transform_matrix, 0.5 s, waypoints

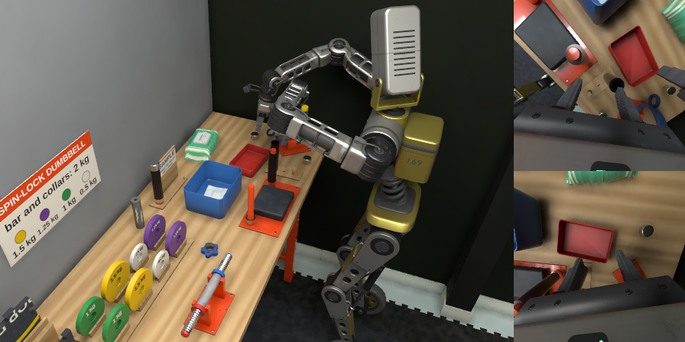R 555 -124 172, 21 8 -97, 34 -94 0, 58. L 426 -41 192, 19 17 -97, 65 -76 -1, 61. Base. Camera -42 1367 1183, 29 -73 -62, -92 -39 2
right matrix: 0.918 0.336 0.209 0.555 0.326 -0.942 0.079 -0.124 0.224 -0.005 -0.975 0.172; gripper: 0.058
left matrix: 0.738 0.647 0.192 0.426 0.625 -0.762 0.169 -0.041 0.256 -0.005 -0.967 0.192; gripper: 0.061
base: 0.000 0.000 0.000

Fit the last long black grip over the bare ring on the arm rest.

right matrix: 0.925 0.337 0.177 0.606 0.332 -0.941 0.060 -0.211 0.187 0.003 -0.982 0.107
left matrix: 0.737 0.646 0.199 0.461 0.624 -0.764 0.165 -0.066 0.259 0.003 -0.966 0.175
